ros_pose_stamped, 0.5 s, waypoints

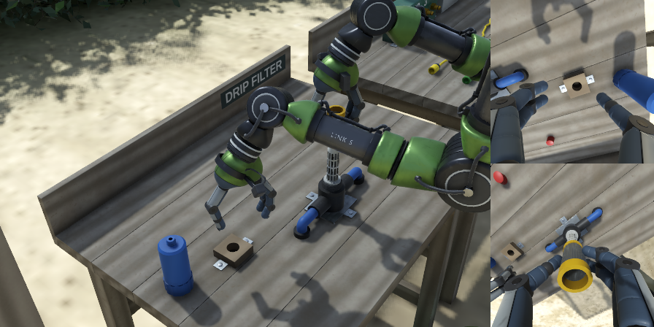R 434 197 223, -1 -1 -100, -34 -94 1, 28, tips 0 -22 145, 12 23 146, -12 23 146. L 433 449 124, 0 0 -100, 25 97 0, 73, tips 0 45 145, 12 -44 146, -12 -44 146. Camera -215 913 847, 64 -48 -60, -63 -78 -6
right_pose: {position: {x: 0.4337, y: 0.1966, z: 0.2228}, orientation: {x: 0.985, y: -0.174, z: -0.003, w: 0.005}}
right_gripper: {position: 0.0279}
right_thumb: {thumb_x: 0.0000, thumb_y: -0.0221, thumb_z: 0.1446}
right_index: {index_x: 0.0115, index_y: 0.0227, index_z: 0.1461}
right_middle: {middle_x: -0.0115, middle_y: 0.0230, middle_z: 0.1464}
left_pose: {position: {x: 0.4333, y: 0.4486, z: 0.1241}, orientation: {x: -0.126, y: -0.992, z: -0.001, w: 0.002}}
left_gripper: {position: 0.0725}
left_thumb: {thumb_x: 0.0000, thumb_y: 0.0455, thumb_z: 0.1451}
left_index: {index_x: 0.0115, index_y: -0.0440, index_z: 0.1465}
left_middle: {middle_x: -0.0115, middle_y: -0.0443, middle_z: 0.1465}

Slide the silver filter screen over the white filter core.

right_pose: {position: {x: 0.4337, y: 0.1970, z: 0.1562}, orientation: {x: 0.985, y: -0.174, z: -0.004, w: 0.007}}
right_gripper: {position: 0.0130}
right_thumb: {thumb_x: 0.0000, thumb_y: -0.0114, thumb_z: 0.1415}
right_index: {index_x: 0.0115, index_y: 0.0141, index_z: 0.1439}
right_middle: {middle_x: -0.0115, middle_y: 0.0135, middle_z: 0.1440}
left_pose: {position: {x: 0.4333, y: 0.4485, z: 0.1241}, orientation: {x: -0.126, y: -0.992, z: -0.001, w: 0.002}}
left_gripper: {position: 0.0726}
left_thumb: {thumb_x: 0.0000, thumb_y: 0.0450, thumb_z: 0.1450}
left_index: {index_x: 0.0115, index_y: -0.0444, index_z: 0.1465}
left_middle: {middle_x: -0.0115, middle_y: -0.0446, middle_z: 0.1465}
